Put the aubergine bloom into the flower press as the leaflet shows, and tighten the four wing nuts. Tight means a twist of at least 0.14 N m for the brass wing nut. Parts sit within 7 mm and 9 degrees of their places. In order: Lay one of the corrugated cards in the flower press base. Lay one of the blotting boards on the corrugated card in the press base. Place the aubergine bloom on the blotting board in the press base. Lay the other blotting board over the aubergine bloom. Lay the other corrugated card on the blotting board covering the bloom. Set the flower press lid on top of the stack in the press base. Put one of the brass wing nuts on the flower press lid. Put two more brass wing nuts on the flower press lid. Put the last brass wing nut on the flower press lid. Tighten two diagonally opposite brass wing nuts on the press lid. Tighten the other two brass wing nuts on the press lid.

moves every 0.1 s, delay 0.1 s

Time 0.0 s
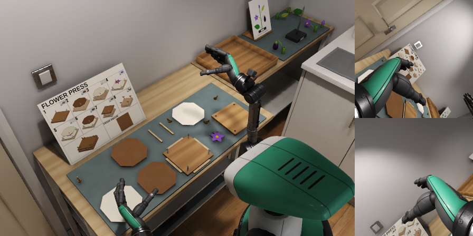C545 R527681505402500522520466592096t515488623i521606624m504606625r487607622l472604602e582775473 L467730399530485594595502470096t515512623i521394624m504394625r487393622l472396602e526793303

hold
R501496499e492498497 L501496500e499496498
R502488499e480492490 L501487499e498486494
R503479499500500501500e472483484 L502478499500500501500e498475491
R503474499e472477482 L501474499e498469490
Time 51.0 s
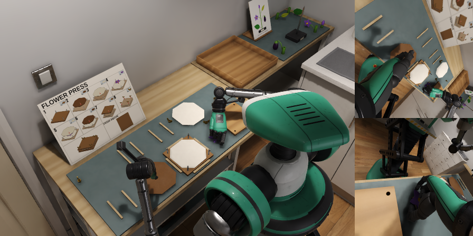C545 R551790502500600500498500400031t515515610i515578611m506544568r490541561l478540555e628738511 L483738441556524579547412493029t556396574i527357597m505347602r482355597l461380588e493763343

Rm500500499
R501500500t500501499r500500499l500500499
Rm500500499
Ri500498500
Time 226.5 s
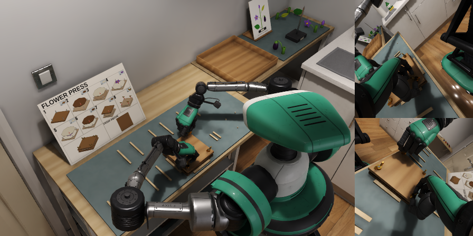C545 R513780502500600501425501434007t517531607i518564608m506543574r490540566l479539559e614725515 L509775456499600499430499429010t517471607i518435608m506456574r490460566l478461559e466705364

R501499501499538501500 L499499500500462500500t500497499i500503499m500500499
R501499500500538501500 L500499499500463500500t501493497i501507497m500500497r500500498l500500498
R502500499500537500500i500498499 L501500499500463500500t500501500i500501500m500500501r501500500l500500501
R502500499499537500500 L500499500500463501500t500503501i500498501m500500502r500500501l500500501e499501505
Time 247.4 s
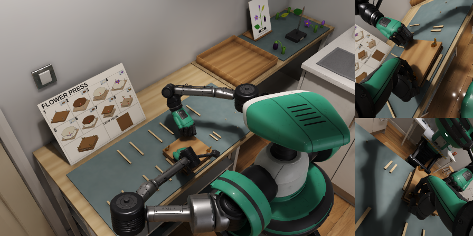C545 R511779502499600499556500417007t518531606i518562607m506544574r490540566l478539560e573722498 L509779456500600499521499402007t517469607i518437608m506457574r490460566l478461560e466710364

Lt500500499
R498501499i499500501 Li500501500
Ri499500502
hold
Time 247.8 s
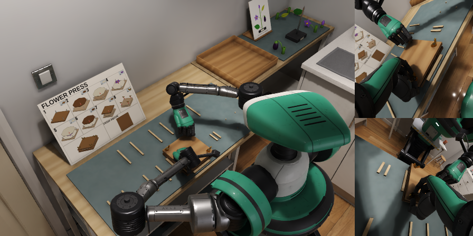C545 R512779502499600499547500412007t518531606i518562607m506544574r490540566l478539560e574722500 L509779456500600500521499402007t517469606i518437608m506457574r490460566l478461560e466710364

R498501499i499500502 Lt501499500
R498501498
R499501497501500499500
R500502495
R500502495i498502502
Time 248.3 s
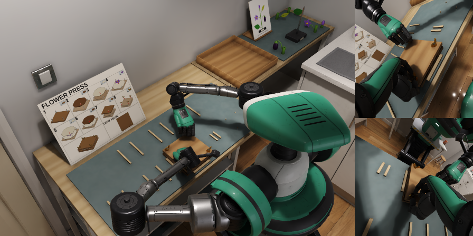C545 R512779502500600500547500412006t518531606i518561607m506544574r490540566l478539560e575722500 L509779456500600499521499402006t518469606i518437608m506457574r490460566l478461560e466710364

R500503496501501500500
R500503497i498504502 Lt499500500i500500499
R500504497i498504502
Ri500500499
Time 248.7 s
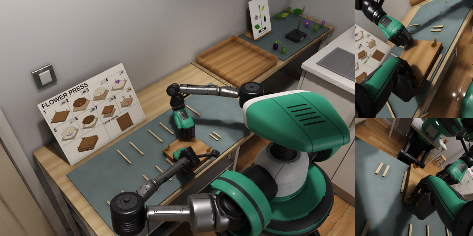C545 R512780500500600500547500412007t518531606i517563609m506544574r490540566l478539560e576723501 L509779456500600499521499402006t518469606i518437608m506457574r490460566l478461560e465710364

hold
hold
Lt499500501i500500501
hold
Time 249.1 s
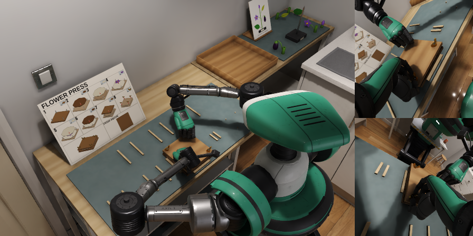C545 R512781500500600501547501412007t518531606i518563608m506544574r490540566l478539560e576723501 L509779456500600499521499402007t517469607i518437608m506457574r490460566l478461560e465710364

hold
L500500499500501500500
L500500499500505500500
L500500498501508500500
L500500499501511500500t500500499i500501499
L500500499500511500500
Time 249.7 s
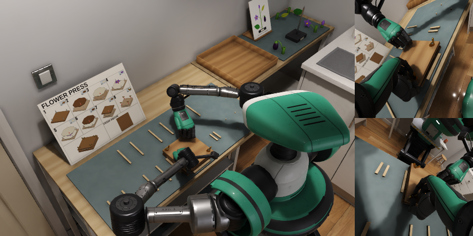C545 R512781501500600501547501412007t518531606i518563608m506544574r490540566l478539560e576723501 L509779456500600500511500401007t517469607i518437608m506457574r490460566l478461560e466710362

L500500500500511500500e501493498
L501499500500511500500
R500500500 L501499500500512500500
L501500500500512500500t499500500
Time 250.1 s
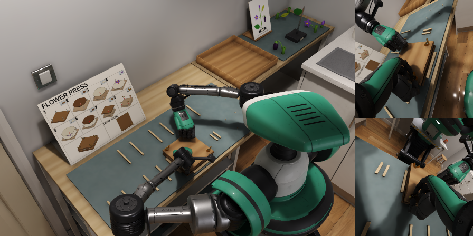C545 R512781501500600501547501412007t518531606i518563608m506544574r490540566l478539560e576723501 L509779456500600500495500400007t518469606i518437608m506457574r490460566l478461560e466708361

L500500500500511500500
L501500499500511500500
L501500499500511499500i500502499
L501500500500511499500
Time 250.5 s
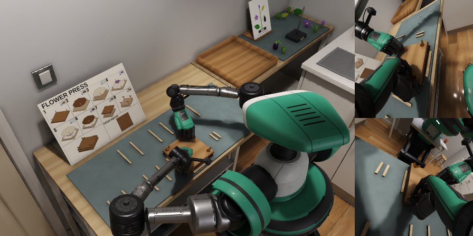C545 R512781501500600501547501412007t518531606i518563608m506544574r490540566l478539560e576723500 L509779456500600500480500402007t518469606i518436608m506457574r490460566l478461560e466707360

L500500500500511500500
L501500500500512500500
L501500499500512500500i500503499
L501500499500511500500
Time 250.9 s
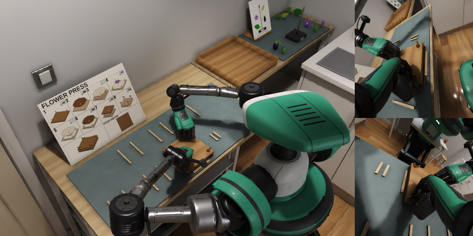C545 R512781501500600501547501412007t518531606i518563608m506544574r490540566l478539560e576723500 L509779456500600500465500406008t519469606i518436608m506457574r490460566l478461560e466706361

L501500499500509500500t497499500
L501500499500506500500i501504499
L501500499500505500500
L501500499500504500500t496499499
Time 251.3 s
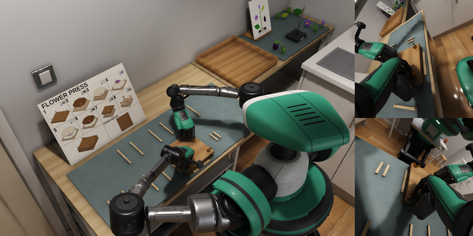C545 R512781501500600501547501412007t518531606i518563608m506544574r490540566l478539560e576723500 L509779456500600500456500410008t519469607i517436609m506457574r490460566l478461560e466706361

L501501499500504500500i501505498
L501501499500504500500
L501501499500505500500t496498499
L500500500500499500500t495498499i501505497
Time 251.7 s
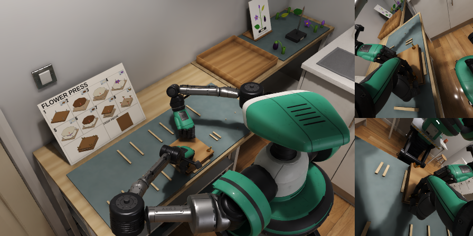C545 R512781501500600501547501412007t518531606i518563608m506544574r490540566l478539560e576723500 L509779456500600500452500412008t519470607i517436608m506457574r490460566l478461560e466706361

hold
Li501505497
hold
Li501506497
R500500500500501500500 Lt495497499
R500499500500505500500
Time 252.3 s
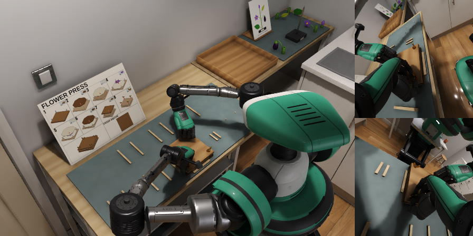C545 R512781501500600501547501412007t518531606i518563608m506544574r490540566l478539560e576723500 L509779456500600500455500411008t518470606i518437608m506457574r490460566l478461560e466706361

R501498500499509500500
R501498500499511500500
R501499501500511500500
R500500500500511500500 Li501506497
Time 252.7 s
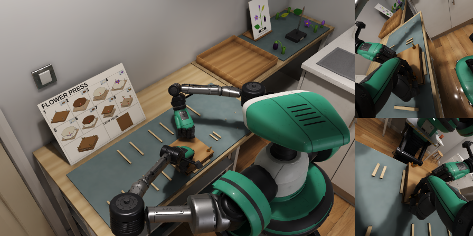C545 R512780501500600500535500407007t518531606i518563608m506544574r490540566l478539560e579724503 L509779456500600500455500411007t518469607i518437608m506457574r490460566l478461560e466706361

R500500501500511500500 Li501507497
R500500500500511500500
R500499501500511500500 Lt495496498
R500499500500511500500
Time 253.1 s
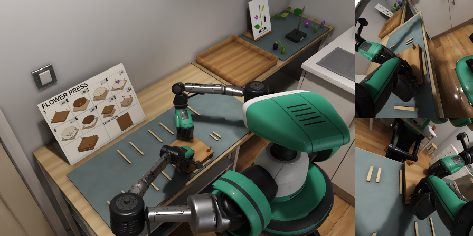C545 R512780501500600500521500402007t518531606i518563608m506544574r490540566l478539560e583725505 L509779456500600500455500411007t518470607i518437608m506457574r490460566l478461560e466706361

R500500500500511500500i500499499 Li501507496
R499500500500511500500
R499500500500511500500
R499499500499512500500e511498506
